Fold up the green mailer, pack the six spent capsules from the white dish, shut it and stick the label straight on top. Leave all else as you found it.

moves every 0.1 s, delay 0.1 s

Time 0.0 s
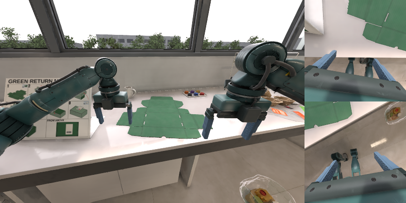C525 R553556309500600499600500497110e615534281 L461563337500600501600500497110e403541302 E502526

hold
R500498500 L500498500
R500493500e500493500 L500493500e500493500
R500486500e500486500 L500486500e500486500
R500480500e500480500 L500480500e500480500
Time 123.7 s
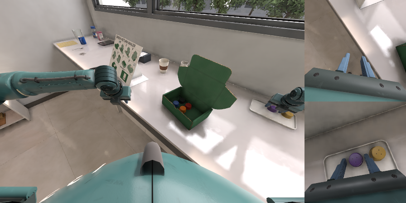C545 R684619353539585536567500426054e622546275 L461590342494590544600505502034e392537297 E500546

hold
hold
hold
hold
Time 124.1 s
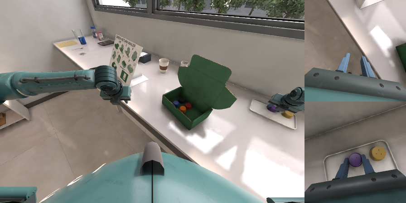C545 R684619353539585536567500426037e622546275 L461590342494590544600505502034e392537297 E500546

R499496500
R497478499
R493458497
R481453492500501501500
R468461488499501502500
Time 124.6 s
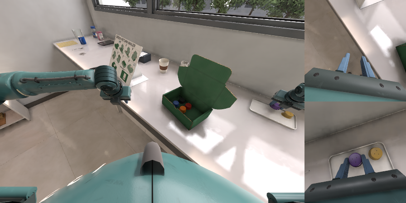C545 R683610352539585536567500426037e625541270 L461590342494590544600505502034e392537297 E500546

R458468486499502502500
R454472485498502502500
R452475484498503503500
R452476484498503503500
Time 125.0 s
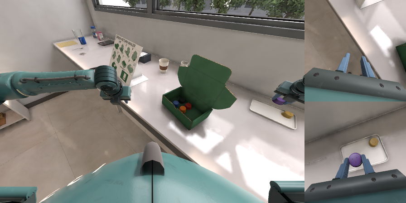C545 R667595347539586534566500425037e631535255 L461590342494590544600505502034e392537297 E500546

R452476484498503503500
R452475484497503503500
R452476483497503503500
R452476483498503503500
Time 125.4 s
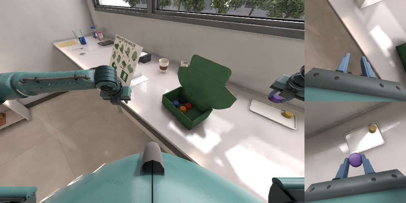C545 R647584340537588530562501422037e632535248 L461590342494590544600505502034e392537297 E500546

R452476483498503503500
R451476483497502503500e499492504
R450479482497502503500e498491507
R450483481497503503500e497490509
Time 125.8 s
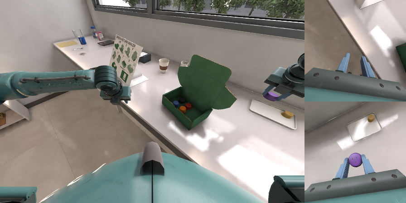C545 R626574333535590527559501419037e632534247 L461590342494590544600505502034e392537297 E500546

R450488479497503503500
R449490477497503503500
R448495475
R448499476
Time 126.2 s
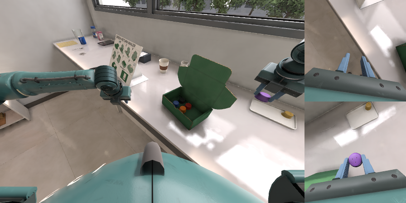C545 R606567324533592523555501417037e631530251 L461590342494590544600505502034e392537297 E500546

R448504481
R448508490
R453514508e481483543
R458520525e475485548
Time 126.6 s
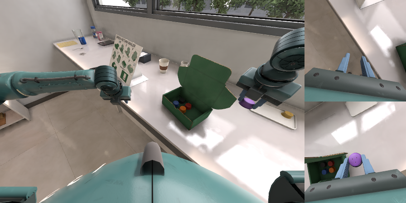C545 R584568316533592522555500416037e628525262 L461590342494590544600505502034e392537297 E500546

R468523538e474492545
R475525544e474499541
R480526546e475504536
R482528544e474507533
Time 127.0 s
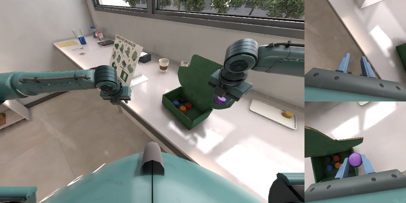C545 R570577330533592521555500416037e617521281 L461590342494590544600505502034e392537297 E500546

R485536536e478512527
R490540525
R495529513
R498511505
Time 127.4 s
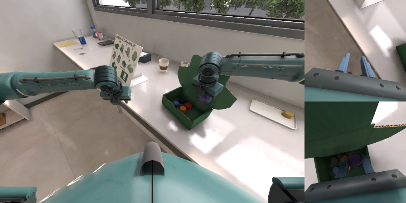C545 R564591345533592521555500416037e608525293 L461590342494590544600505502034e392537297 E500546

hold
R500501500500500500500
R500505500
R501523500
